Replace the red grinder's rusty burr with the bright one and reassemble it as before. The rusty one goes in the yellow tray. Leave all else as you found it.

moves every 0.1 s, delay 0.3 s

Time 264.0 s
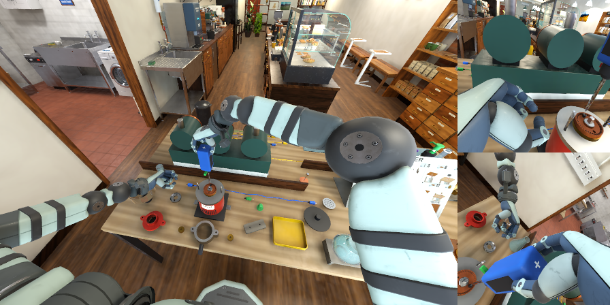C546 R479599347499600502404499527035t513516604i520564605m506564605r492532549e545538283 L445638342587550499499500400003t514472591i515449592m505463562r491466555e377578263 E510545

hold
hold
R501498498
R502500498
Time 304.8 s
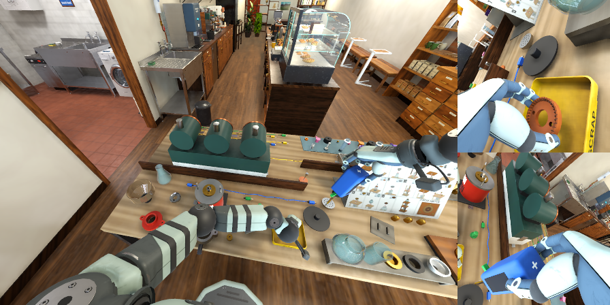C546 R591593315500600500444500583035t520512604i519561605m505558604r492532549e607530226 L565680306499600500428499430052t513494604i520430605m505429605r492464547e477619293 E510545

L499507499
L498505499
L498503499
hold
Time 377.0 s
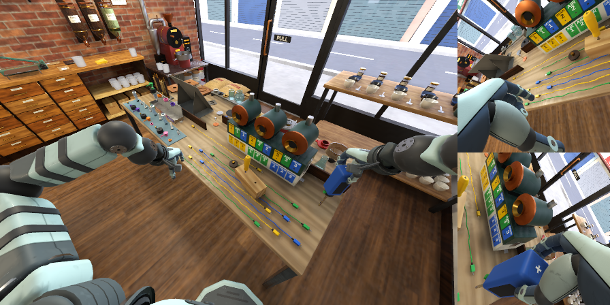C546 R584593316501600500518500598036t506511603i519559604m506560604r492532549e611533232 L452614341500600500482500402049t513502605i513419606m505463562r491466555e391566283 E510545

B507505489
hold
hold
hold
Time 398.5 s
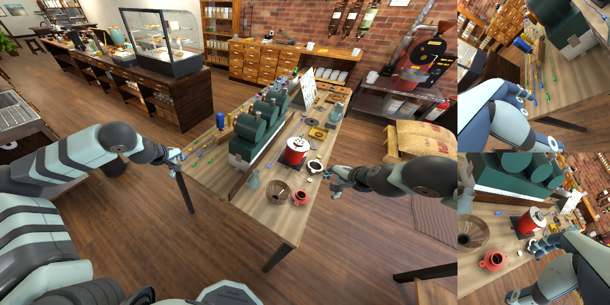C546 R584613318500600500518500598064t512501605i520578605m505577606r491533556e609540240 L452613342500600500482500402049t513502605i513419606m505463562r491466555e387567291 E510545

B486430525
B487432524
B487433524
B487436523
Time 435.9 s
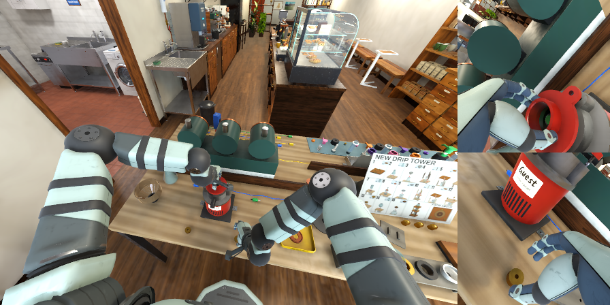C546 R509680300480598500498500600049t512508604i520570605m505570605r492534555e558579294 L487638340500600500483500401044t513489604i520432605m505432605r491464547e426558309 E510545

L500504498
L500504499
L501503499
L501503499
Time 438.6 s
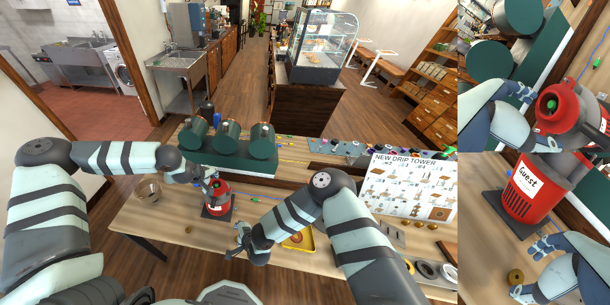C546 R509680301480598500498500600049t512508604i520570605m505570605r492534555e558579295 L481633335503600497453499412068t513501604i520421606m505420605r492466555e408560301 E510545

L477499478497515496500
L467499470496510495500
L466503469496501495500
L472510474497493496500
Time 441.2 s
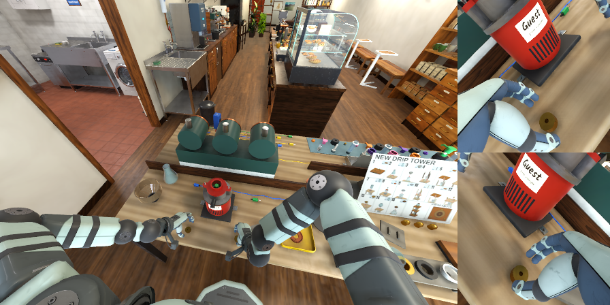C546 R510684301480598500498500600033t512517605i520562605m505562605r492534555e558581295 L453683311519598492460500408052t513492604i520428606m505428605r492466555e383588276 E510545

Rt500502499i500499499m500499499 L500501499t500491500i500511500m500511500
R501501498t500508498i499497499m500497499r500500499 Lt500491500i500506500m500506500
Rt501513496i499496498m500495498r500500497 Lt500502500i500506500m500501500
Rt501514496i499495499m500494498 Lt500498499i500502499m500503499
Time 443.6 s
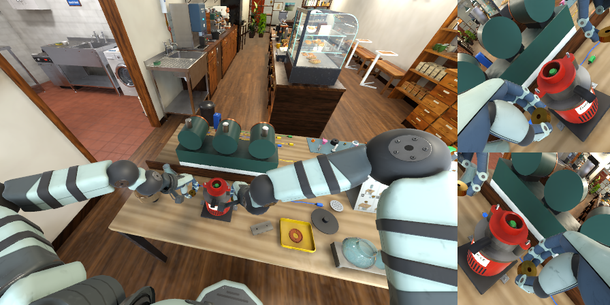C546 R504635323479598500498500600019t513523604i520554605m505555605r492535547e565545287 L465634330519598492461500408019t513477604i520447605m505445606r491464547e385569281 E510545

R496504515e494510505 L510504512
R498500504e497505502 L505501503
R500499499e499503501
hold
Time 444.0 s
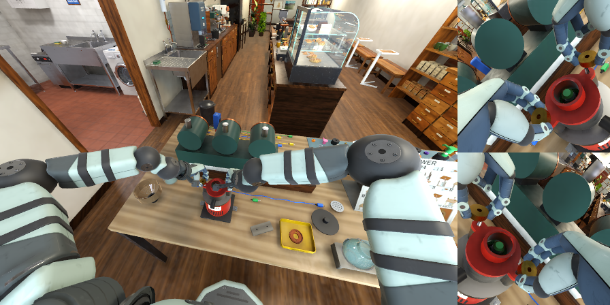C546 R500638336479598499498500600019t513523604i520554605m505555605r492535547e562550288 L473637341519598491461499408019t512478604i520447605m505445605r491464547e395567292 E510545

Rt500513496i500494499r500501500
hold
hold
hold
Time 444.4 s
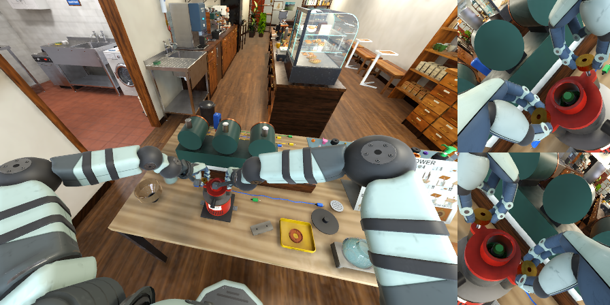C546 R500638338479598500498500600019t513523604i520554605m505555605r492536547e561551289 L474637343519598492461500408019t512478604i520447605m505445605r491464547e396567294 E510545

hold
Rt500510498i499496499
Rt500508498i499497499m500494498
R501500499500500499500 L500500500500500501500
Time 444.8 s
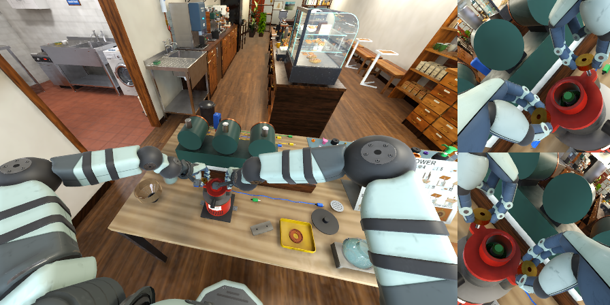C546 R500638338479598500498500600018t512523604i521553605m505556605r492536547e561551289 L474637343519598492461500408019t512478604i520447605m505445605r491464547e396567294 E510545

R500502499501500499500t500509498 L500501500500500503500
R499503498502500498500 L501501500501500504500
R499503497502500498500 L501501499501500503500
R500503498 L501502499500500502500
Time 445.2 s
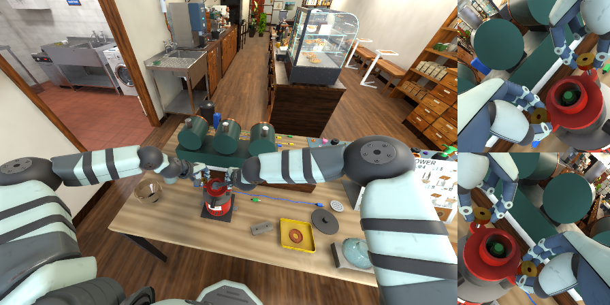C546 R500638338480598500498500600019t512523604i520553605m505555605r492536547e561551289 L474637343518598492461500408019t512478604i520447605m505445605r491464547e396567294 E510545

R500503499 L500503499
R500502499 L500503499
R500502498 L500502499
L501501498
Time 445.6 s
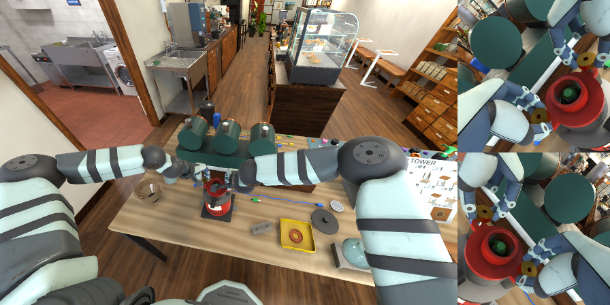C546 R500640338482598502498498600019t512523604i520553605m505555605r492536547e559551290 L474638343515599492461498408019t512478604i520447605m505445605r491464547e398566296 E510545

R501502498 L501501498
R501503498 L501503498
R501504498 L501504499
hold
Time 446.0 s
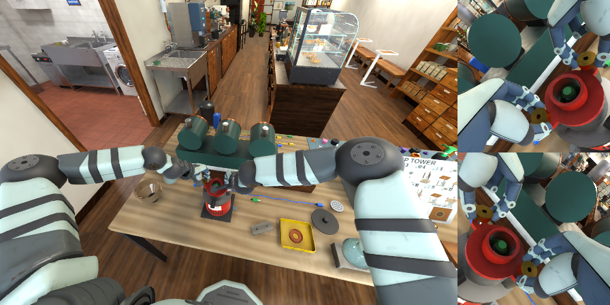C546 R500641338482598502498498600019t512523604i520553605m505556605r492536547e558552290 L474639343515599492461498408019t513478604i520447605m505445605r491464547e398567296 E510545

hold
Rt502509498i499496499m500493497
Rt502510498
Rt502511497i499495499m500492497
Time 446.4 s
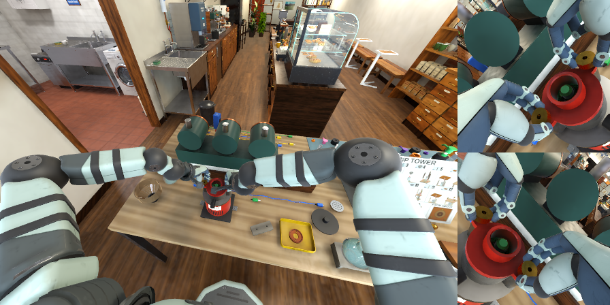C546 R500642338482598502498498600019t512523604i520553605m505556606r492536547e558553290 L474641343515599492461498408019t513478605i520447605m505446605r491464547e398568296 E510545

Rt502512497m500491497
Ri499494499
Ri499494498
Rt501509498i499496499m500493498 Lt501489497i499504499m500505499
Rt500503499i500499499m500498499 Lt500496500i500501500m500502500
Rt500499500i500501500m500501500 Lt500501500i500499500m500499500
hold
Rt500499500i500501500 Lt500501499m500499499
Rt500499500i500501500m500501500 Lt500501500i500499500
Rt500497500i500503500m500503500 Lt500503500i500497500m500497500
Rt500494500i500508500m500506499r500499502 Lt500505500i500492500m500494500r500501502
Ri499507500r500499504 Lt500504500r500502505
Ri499504500m500502500r500499504 Lt500502500r500502505
Rt501499500r500499505 Lr500501505
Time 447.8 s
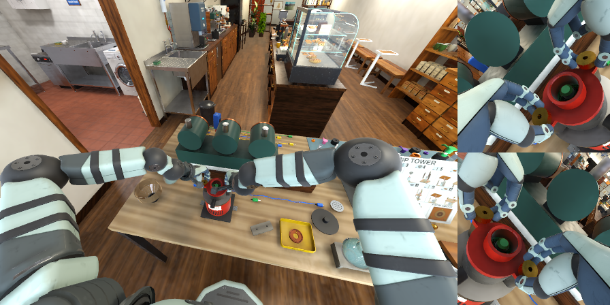C546 R500642338482598502498498600024t512521604i521556606m506559606r492536547e558553290 L474641343515599492461498408024t513481605i520444605m505443605r491464547e398567296 E510545

Rr500499504 Lr500500504
Rr500499504
hold
R502499501 L503500499r500500501
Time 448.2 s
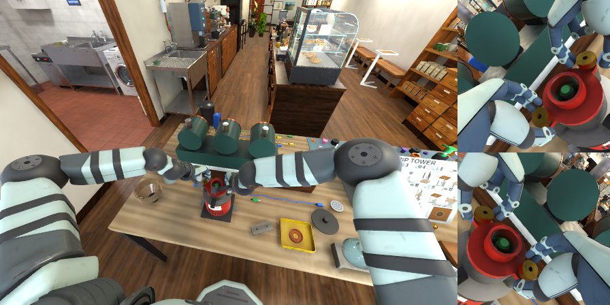C546 R500642338482598502498498600034t512517604i520563606m506563605r492535552e558553290 L474641343515599492461498408034t513484605i520437605m505438605r492466552e399567296 E510545

R512499508499500501500 L513499502500500498500
R520500515498501503500 L521499506500501495500
R512500514498501503500 L513499509
R496500509 L498500510
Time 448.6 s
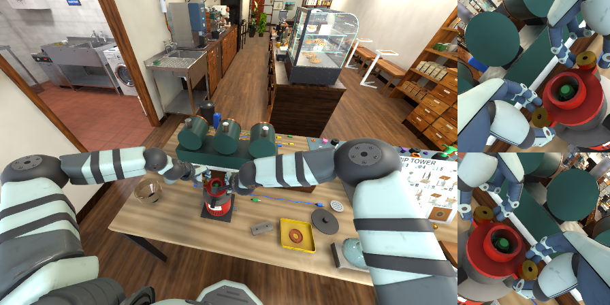C546 R500642338482598502498498600034t513517604i520563606m506563606r492534555e558553290 L474641343515599492461498408034t513484605i520437605m505438605r492466555e399567296 E510545

R483500502 L486500509
R479500498 L481500507t498497500
R477501496t507504501 L479501506t493495499
R476501493t512505501 L476501503t490495499
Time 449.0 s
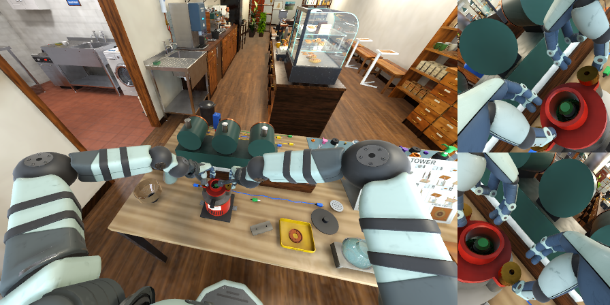C546 R503642343479598500499500600036t511514604i520563606m506563606r492534556e561554290 L478641346519598491460500408036t515486605i520437605m505438605r492466555e400568298 E510545

R481500480t516508501 L474499490t489493499
R492499470t513511500 L478498477t487488499
R506498472t502502500e510495498 L494499472t496495499
R513499480t497499500i501494499 L510497479t500501500
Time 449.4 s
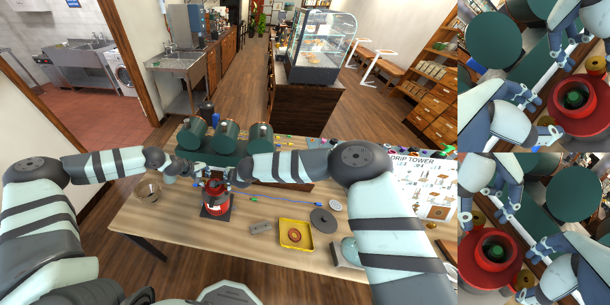C546 R496642343479598500499500600041t506510604i520563606m506563606r492534556e554555293 L472641348519598492460500408041t521491605i520437605m505438605r492466555e395569297 E510545

R517500489t495498500i501490499 L518498485
R521501494t497498500i501493499m498493498 L522500486t502502501i501505500
R524501497i500498500m497488498 L523501487i501511499e511503512
R524501501i499498500m497485497 L524500490i501514499
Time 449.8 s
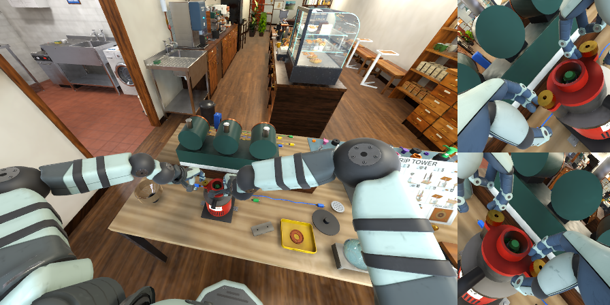C546 R498642333479598500500500600037t516518605i519566606m507569607r492534556e560553289 L469641340519598493461501408034t510482604i519433606m505438605r492466555e393569289 E510545

R517500513i497493499m498486497 L523499505t501500500i500512499m501507499
R506497526i497490499m500497499 L518497522i500504500m501510499
R493498525i499496500m500503501 L508498524i502497501m501504500
R486501515i500501500 L499499520i503487503m501500500
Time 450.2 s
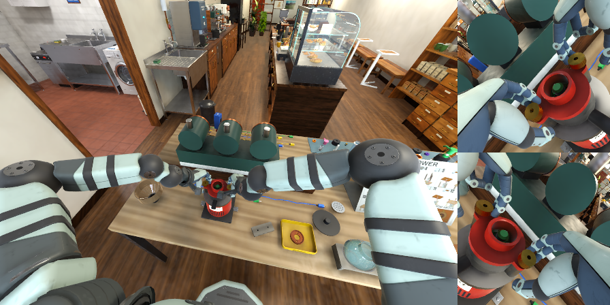C546 R505643333479598500499500600037t513516605i522569606m505563605r492534556e566552288 L476641337519598492461500408037t512484605i520437605m504430606r492466555e398569293 E510545

R485502505 L489503512i501492501
R482500500t503504500 L484501508i500497500m500499500
R479501497t507507500 L480501507t494495499
R477502493t511508500m501501500 L477501504t490494499
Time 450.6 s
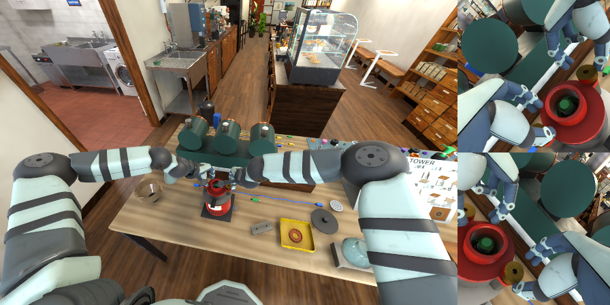C546 R503643343480598499499500600036t510512605i519561605m505561605r492534556e562555291 L478641347519598491460500408034t515486605i520441605m506439605r492466556e401568299 E510545

R483500481t513512500e494501500 L474500491t487491499
R494499470 L479498476t488488498
R507498472t500501500 L495498472t498496500
R515498479t497498500i501492500 L511496478t502501500
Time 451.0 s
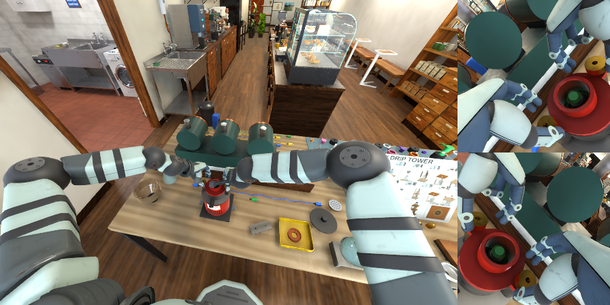C546 R496643343479598500499500600039t510511605i519562605m505562605r492534556e554556293 L472642349519598492460500408041t520492605i520438605m506438605r492466556e396569297 E510545

R518499488t497497500i501488500 L518498485
R521501494i501490499m498494499 L522500486
R524501498i500498500m497488498 L523501487i502511500
R524501501m497485498 L524500490i501514500
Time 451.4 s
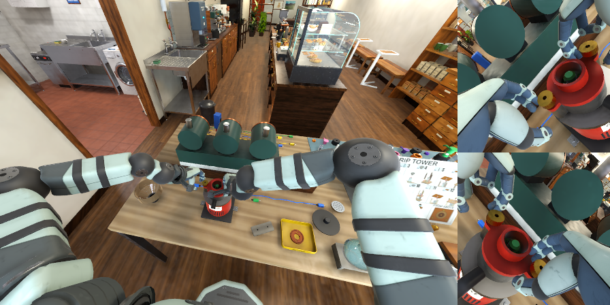C546 R498642333479598500500500600037t515518604i519568605m507568606r492534556e560553289 L469641340519598493461500408034t510482604i518434605m506438605r492466556e393569289 E510545

R518499513i497494499m498486497 L524499505i500513499
R507497526i497490499m499496499 L518497523i500504499m501510498
R493498525i499496499m500503500 L509498525i502497500m500504499
R486501514i500501500m501505501 L499500520i503489502m500501500e501505502
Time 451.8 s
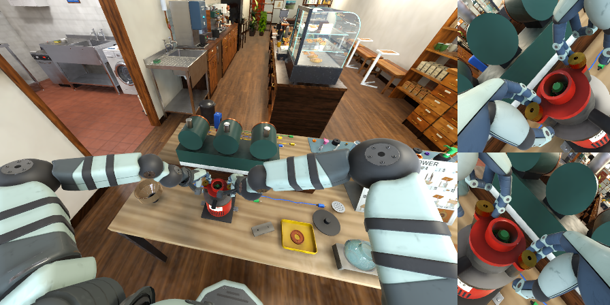C546 R505642333479598500499500600037t513517604i522569606m505563605r492534556e566552287 L476641337519598492461500408037t512483604i520437606m505430606r492466556e398568293 E510545

R484502505 L488502512i501494501m500499501
R482500500 L483501508t498498500
R479501497t507506501 L479502507t494496500
R477502493t511508501e488506502 L476502504t490495500
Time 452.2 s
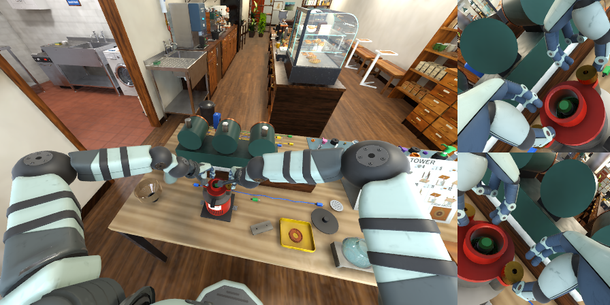C546 R503643343480598499499500600035t510513604i519560605m505561604r492534556e561554291 L478641347519598492460500408033t514485604i520441605m506439605r492466556e401568299 E510545

R483500482t513511501e495501500 L475500490t487492500
R495499470e502495498 L480498476t488488499
R508497472t500501500 L495498472t497496500
R515498478t497498500i501493500 L510497478t501501500
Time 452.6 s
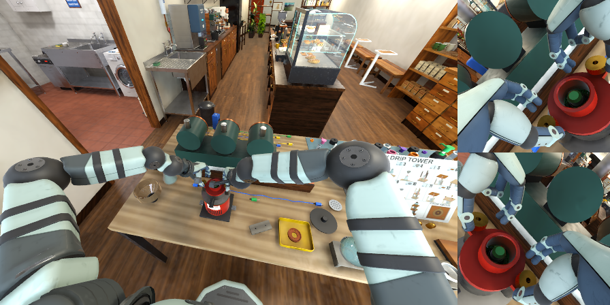C546 R495643343479598500499500600038t510511605i520562605m506562605r492534556e554556293 L471641349519598492460500408042t520492605i520438605m506438606r492466556e396569297 E510545

R518499488i501488500 L517498484t503502500
R521501494i501491500m498493499 L521500486i501505500
R524501498t499499500i500497500m497488499 L523501488i501512499
R524501500i499498499m497486498 L525500491i501515499m500502499
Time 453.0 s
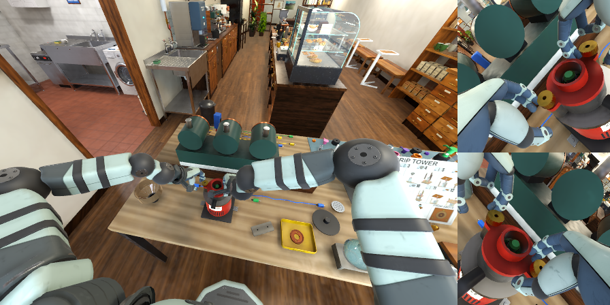C546 R498642333479598500500500600038t515518605i519568606m507568606r492534556e560553289 L469641340519598493461500408034t510482605i519433606m506438606r492466556e393569289 E510545

R518500513i497493499m498487497 L524499505i500514498
R507498526i497490499m500496499 L518497522i500504500m501510498
R493498525i499496500m501502501 L508498525i502497501m500504499
R486501514i500501500m501504501 L498500520i503489503m500501500
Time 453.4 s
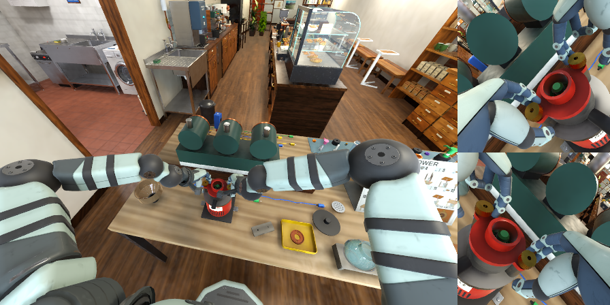C546 R505643333479598500499500600037t513516605i522569606m505563606r492534556e566552288 L476641337519598492461500408037t512483604i520437605m505430607r492466556e398568293 E510545

R484501505 L488502512i501494501m500499500
R482500500t503504500m500502500 L484501508
R479501497t507507500 L480501507t494495500
R478502493t511509500 L477501504t490494500
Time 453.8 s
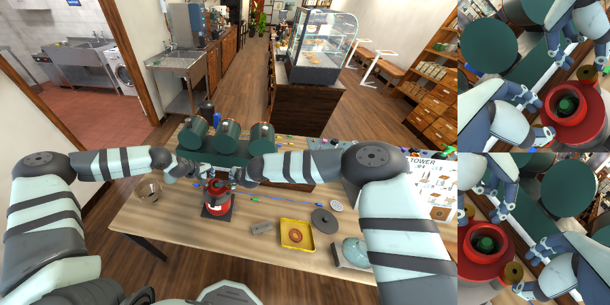C546 R503643343480598499499500600035t510513605i520560605m505560605r492534556e562555291 L478641346519598491460500408033t515486605i520441605m505439605r492466556e401568299 E510545

R483500482t513512500 L475500491t489492500
R495499470e503496499 L480498477t488488499
R508498471t500501500 L495498472t497496499e486505486
R515499478t497498500 L510497478t501500500
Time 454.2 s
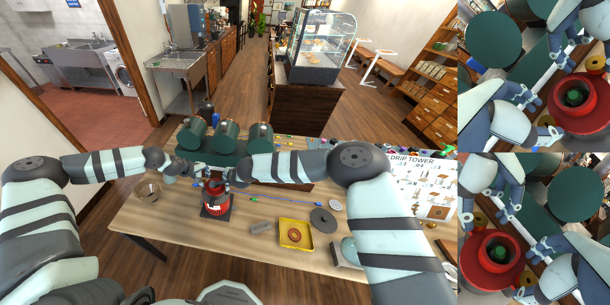C546 R496643343479598500499500600038t510511605i520562605m505562605r492534556e554556293 L471641349518598492460500408041t519491605i520438606m505438605r492466556e396568297 E510545

R518499488t497497500i501488499 L518499484t503502500
R521500494i501491499m498493499 L522499486
R524501498i500498500m497488498 L524500488i502511499
R524501501m497485497 L525500491t501501500i501515499
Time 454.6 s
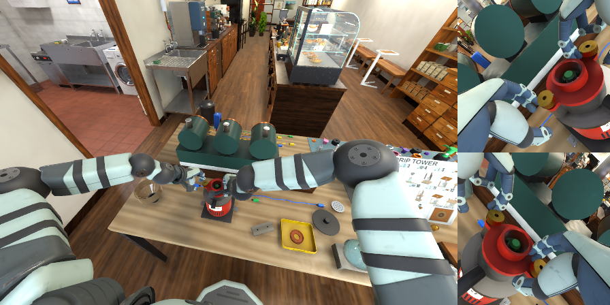C546 R498642333479598500500500600037t515519604i519567606m507569606r492534556e560554290 L469641340519598493461500408033t510482604i518434606m505438605r492466556e393569289 E510545

R518500513m499486497 L524499504i500513499m501507500
R507498526i497490499m500496499 L518497522i500504500m501509499
R494498525i499495499m501502501 L509498525i502498501
R487500514i500501500m501504501 L498499519i503491502m500501500
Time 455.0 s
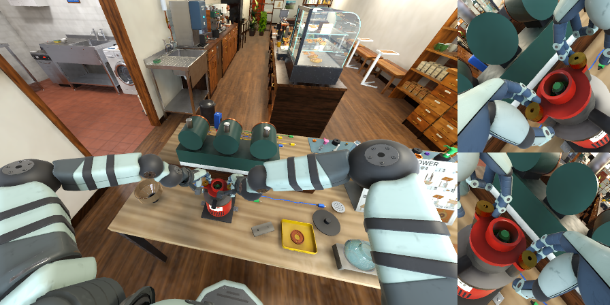C546 R505643333479598500499500600037t513517604i522569606m505563605r492534556e567553288 L476641337519598492461500408037t512483605i520437605m505430606r492466556e398568293 E510545

R484501504m500504501 L487502512i501495500m500499500
R481501499 L483501508i500497500
R478502497t507506501 L480501507t493497499
R479502495t511507501 L479502505t490496499
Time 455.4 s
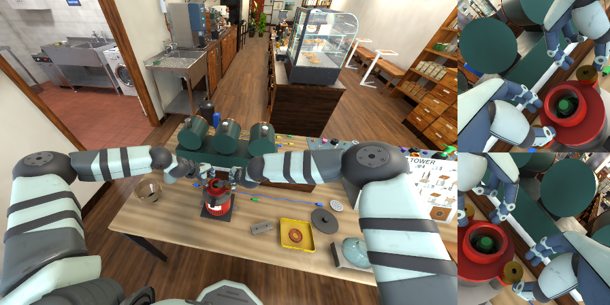C546 R503643343480598499499500600035t510513604i519560605m505560605r492534556e562555291 L478641346519598491460500408033t515485605i520441605m505439605r492466556e401567299 E510545

R493500491t513511501 L487501495t489493499
R511499486t507509500 L501499484t488488499
R517498487t500502500 L509498483t496495500
Rt497498500 Lt500499500
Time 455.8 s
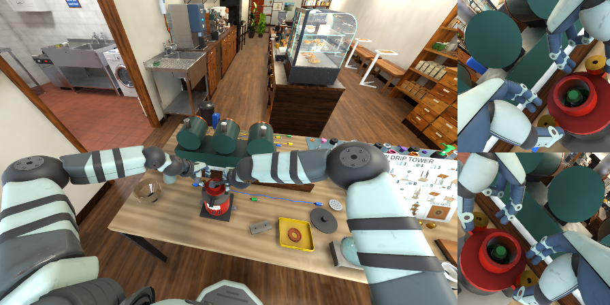C546 R496643343479598500499500600039t510511605i520562605m505562605r492534556e555556293 L472641349519598492460500408042t520492605i520438605m505438605r492466556e396568297 E510545

Lt503502500
Rt498498500 L500499499t503502500
hold
hold
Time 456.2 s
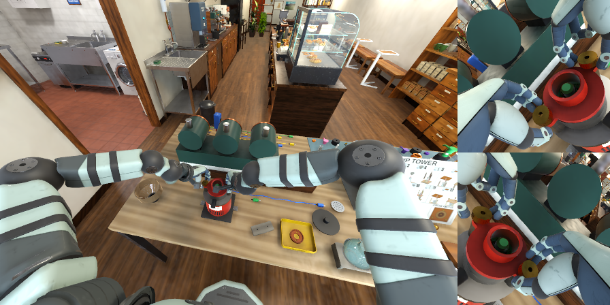C546 R501643338479598500499500600032t515518605i520562605m505563605r492534556e561554290 L474641343519598492460500408032t510482604i520438605m505438605r492466556e397568294 E510545

R500500499 L501500499
L501500498
hold
hold
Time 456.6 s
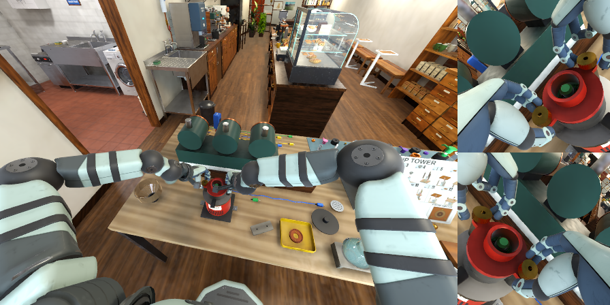C546 R500643338479598500499500600033t513517605i520562605m505563605r492534556e561554290 L474641343519598492460500408033t513484604i520438605m505438605r492466556e397568294 E510545

hold
R510499508 L513498503e510503510
R518498516e514505500 L523498507e519501517
R511499515 L516499510
